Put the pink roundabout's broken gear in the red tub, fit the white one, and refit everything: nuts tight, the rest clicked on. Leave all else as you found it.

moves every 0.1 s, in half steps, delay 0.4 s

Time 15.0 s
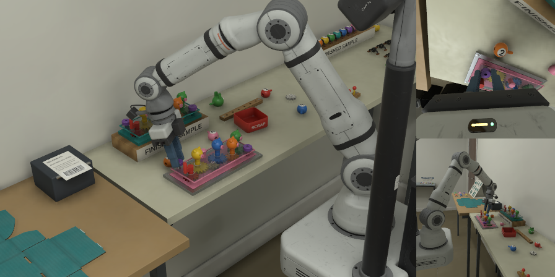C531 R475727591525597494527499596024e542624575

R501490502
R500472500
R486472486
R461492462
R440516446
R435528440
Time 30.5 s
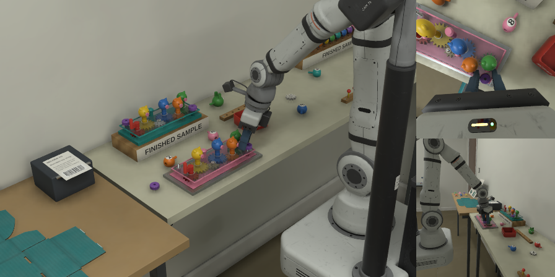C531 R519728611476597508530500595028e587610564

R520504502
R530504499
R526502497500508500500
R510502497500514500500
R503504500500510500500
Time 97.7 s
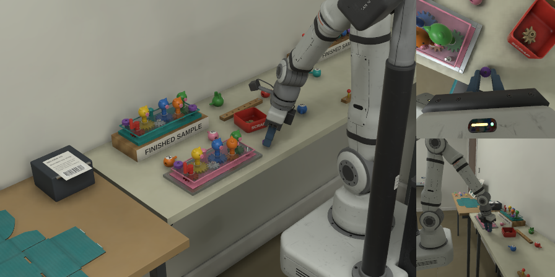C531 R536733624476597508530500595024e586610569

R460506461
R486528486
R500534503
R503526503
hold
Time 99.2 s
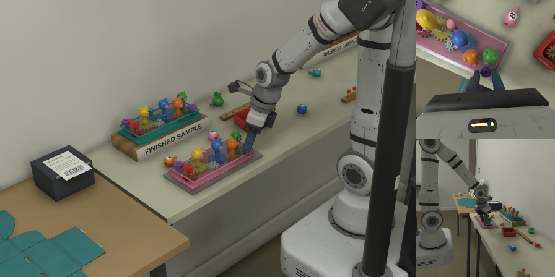C531 R522728609475597508530500596030e590609561

R527504485
R551504483
R547504494
R522504511
R484504524
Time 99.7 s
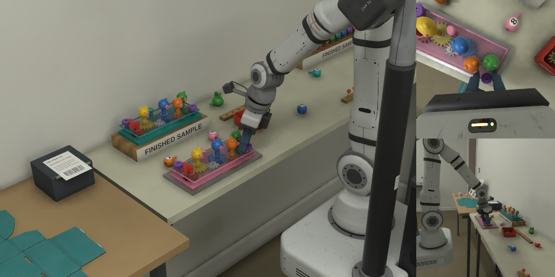C531 R519729610475597508529500596028e587610564

R459506523
R461504512
R485504497
R524504485
R551504486
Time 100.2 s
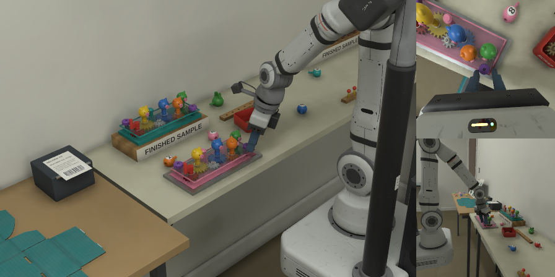C531 R523729610475597507529500596028e590609561

R547504494
R523504509
R484506524
R458506524
R459504513
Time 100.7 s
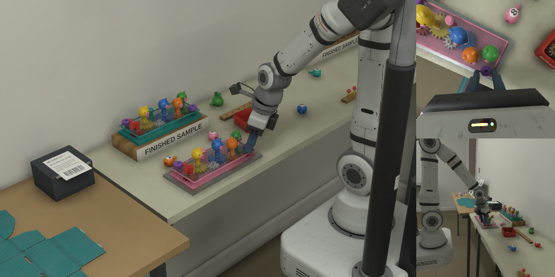C531 R524729608475597508529499596027e590609561

R485504497
R524502485
R553502485
R547504494
R522504511
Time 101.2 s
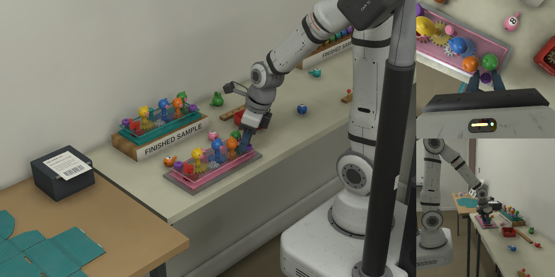C531 R518729611476597508529500596027e587610564

R484506524
R459504523
R461504512
R485504497
R524502485
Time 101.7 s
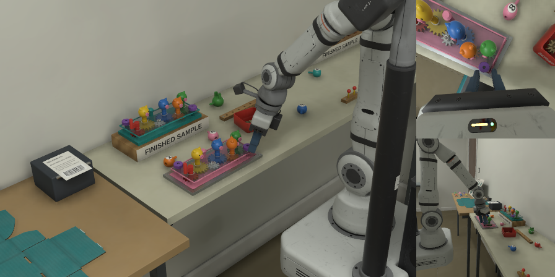C531 R525729609475596508529500596027e591609560

R551502486
R547504494
R522504511
R484506524
R457506523
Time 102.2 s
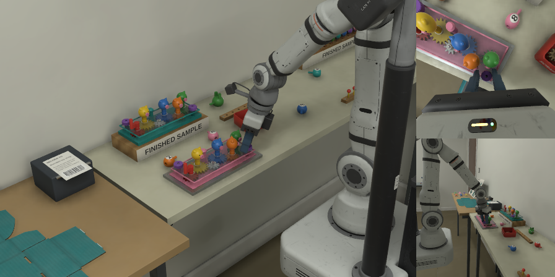C531 R521729609475597508529499596028e588609563

R459504513
R486504499
R526502484
R551504483
R547504494
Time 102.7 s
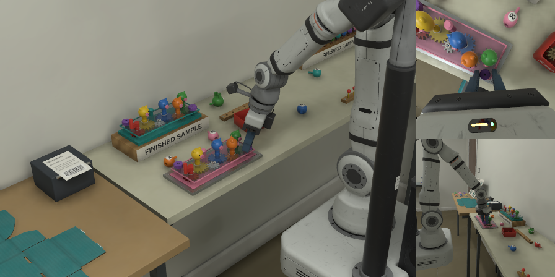C531 R521729610475597507529500596028e588609563

R522504511
R484504524
R457506523
R459504513
R486504499
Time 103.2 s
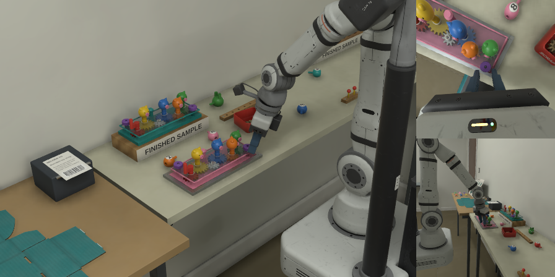C531 R525729608475596508530499596027e591609560

R527504485
R551504483
R547504494
R522504511
R484504524
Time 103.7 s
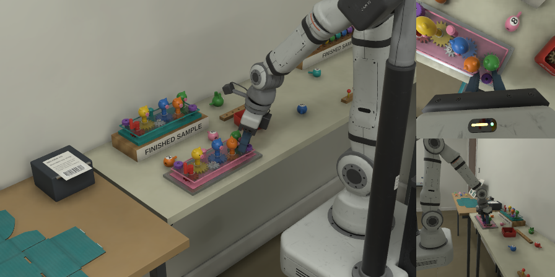C531 R519729610475597508529500596028e587610564

R457506523
R459504513
R486504499
R526502484
R550504485
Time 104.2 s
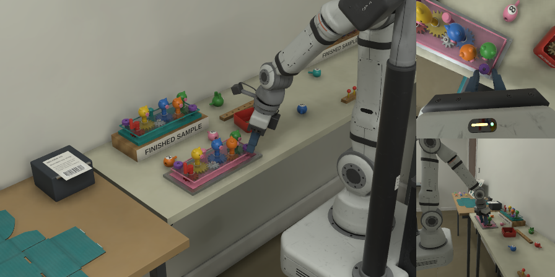C531 R523729610475597507529500596028e590609562

R546504496
R523504509
R485504523
R457506523
R459504513
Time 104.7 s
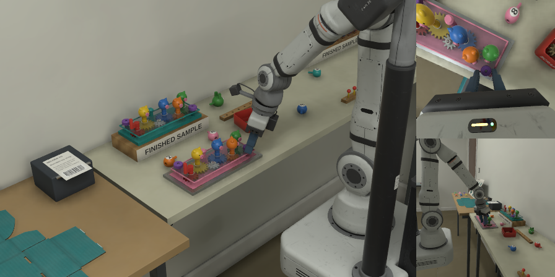C531 R524730608475596508530499596027e590609561

R486504499
R526504484
R550504485
R547504494
R523504509
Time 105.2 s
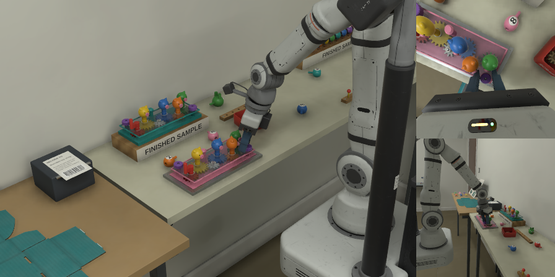C531 R518730611476597508529500596027e587610564

R484506524
R457506523
R459504513
R482504500500498500500
R513504494500484500500
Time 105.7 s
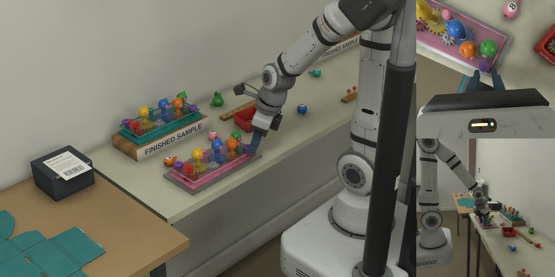C531 R525730609475597508530500596028e591609560

R530502499500472500500
R524504501498478501500
R513504503498490501500
hold
hold
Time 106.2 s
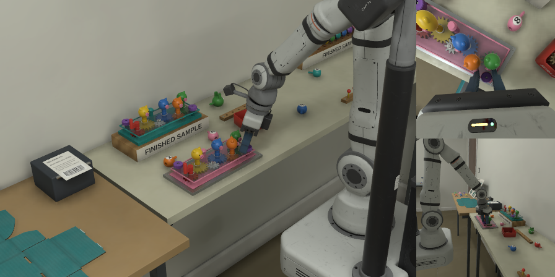C531 R520730610475597506522500598027e587610564

R503502503500488500500
R501502504502478499473
R504504505499482498500
hold
hold
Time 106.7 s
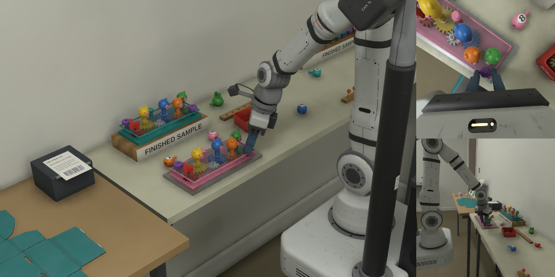C531 R522730609474597504515500599027e588610563

R503504503500502500500
R503504503500512500500
R504504505500524500500
R504504505500532500500
R504504505500532500500
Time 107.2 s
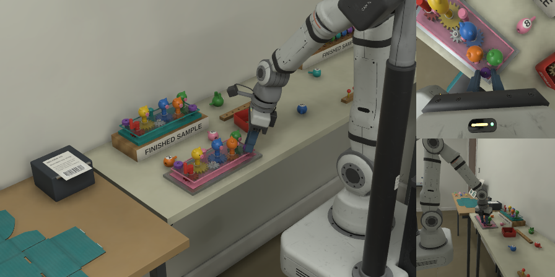C531 R522730610474597501504500600024e587610564

R504504505500520500500
hold
hold
R504504505500516500500
R504504505500530500500
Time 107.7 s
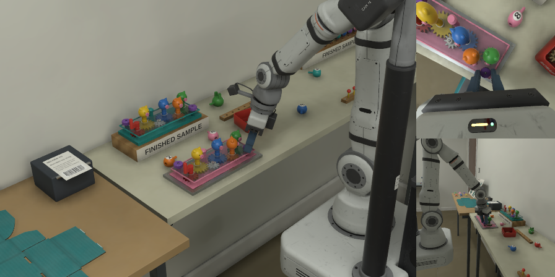C531 R522730610475597506523500597023e588609563

R504504505500536500500
R504504505500534500500
R504504505498522501500
hold
hold
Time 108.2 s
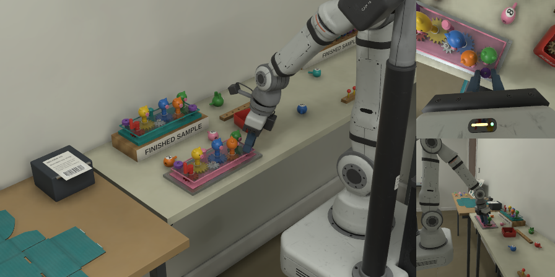C531 R522730610476597509535500594024e589609562

R505504503499502498510
R505504503499502498509
hold
hold
R504500505
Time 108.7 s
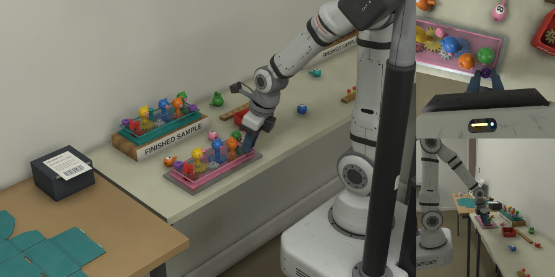C531 R522730610477596513549500587023e590609561

R505484506
R510464509497500497537
R532450520492500491500
R552444535490498485500
R564444546489500483500
R568444548490500482500
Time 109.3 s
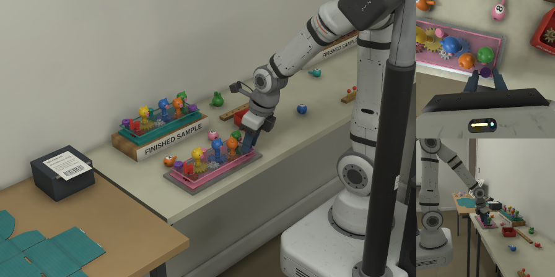C531 R522728610478597513550500587032e590609561

R568442548490500482500
R565444544490500482500
R555456538492500484500
R540470529494500489500
R522484518496500493500
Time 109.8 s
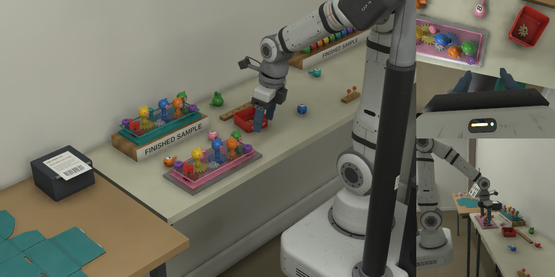C531 R534714617489599506550500587069e595609556

hold
R503502503
hold
hold
hold
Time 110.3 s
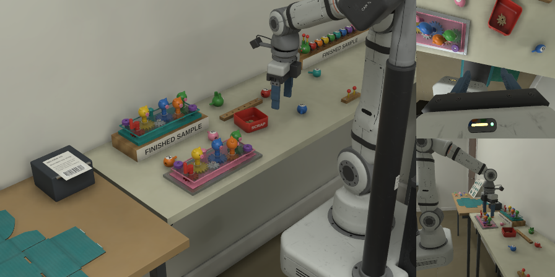C531 R546703625500600500550500587069e594609556

hold
hold
hold
hold
hold
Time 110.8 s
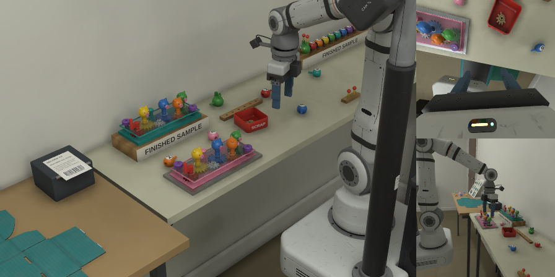C531 R546702625501600500550500587069e594609556

hold
hold
hold
hold
hold
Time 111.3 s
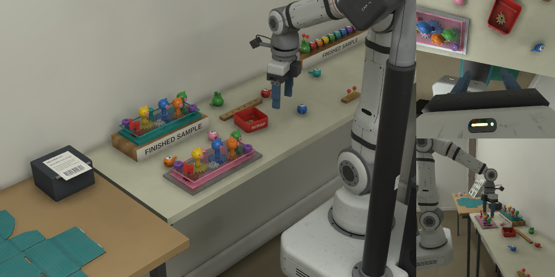C531 R546702625501600500550500587069e594609556

done
